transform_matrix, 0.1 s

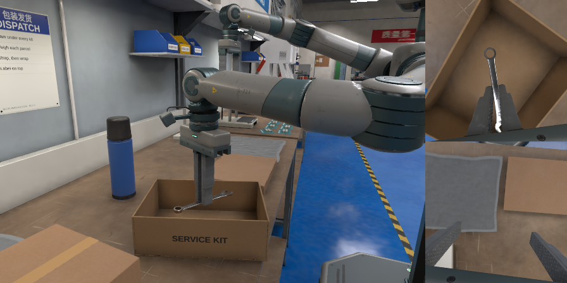R 700 34 317, 0 0 -100, 0 100 0, 128. L 546 593 87, 0 0 -100, 88 -47 0, 12. Camera 283 1140 383, 39 -88 -26, -91 -41 0
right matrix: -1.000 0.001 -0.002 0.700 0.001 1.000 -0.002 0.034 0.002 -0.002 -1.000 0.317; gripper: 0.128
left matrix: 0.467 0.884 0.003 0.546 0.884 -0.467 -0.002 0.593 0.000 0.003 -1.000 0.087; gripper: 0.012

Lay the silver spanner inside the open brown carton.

right matrix: -1.000 0.001 -0.001 0.700 0.001 1.000 -0.001 0.034 0.001 -0.001 -1.000 0.316
left matrix: 0.495 0.869 -0.002 0.545 0.869 -0.495 0.005 0.596 0.003 -0.004 -1.000 0.038; gripper: 0.000
